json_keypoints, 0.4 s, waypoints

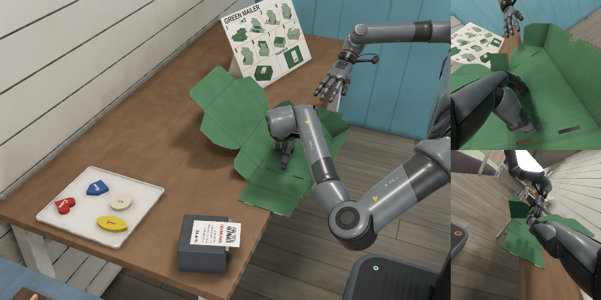R 428 -313 822, 7 26 -96, 21 94 27, 26, tips 58 103 74, 33 138 102, 6 152 101, -22 144 97. L 495 52 799, 1 0 -100, -16 99 0, 66, tips 17 -6 124, 27 -88 125, 6 -90 124, -17 -91 121. Base. Camera 220 1181 1682, 31 -74 -60, -92 -39 1
{"right": {"points": [420.3, -344.1, 937.5, 423.8, -334.4, 815.8, 433.2, -291.4, 828.1], "thumb": [57.9, 103.0, 73.6], "index": [32.7, 137.9, 102.3], "middle": [5.6, 152.5, 101.0], "ring": [-21.9, 144.3, 96.7]}, "left": {"points": [494.4, 51.5, 918.6, 488.3, 94.7, 798.8, 501.8, 9.5, 798.5], "thumb": [16.6, -6.2, 124.1], "index": [27.3, -87.7, 124.6], "middle": [5.6, -90.2, 123.9], "ring": [-16.5, -91.1, 121.1]}, "base": [0.0, 0.0, 0.000]}

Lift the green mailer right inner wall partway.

{"right": {"points": [365.3, -410.4, 867.3, 380.8, -371.3, 752.5, 389.4, -332.1, 776.6], "thumb": [58.5, 102.9, 73.6], "index": [32.9, 142.7, 96.4], "ring": [-21.8, 144.4, 96.6]}, "left": {"points": [494.3, 52.4, 907.7, 487.0, 99.1, 788.5, 501.1, 9.6, 787.0], "thumb": [16.6, -3.2, 124.0], "index": [27.3, -89.5, 124.7], "middle": [5.6, -90.5, 124.1], "ring": [-16.6, -90.9, 121.1]}, "base": [0.0, -0.1, 0.000]}
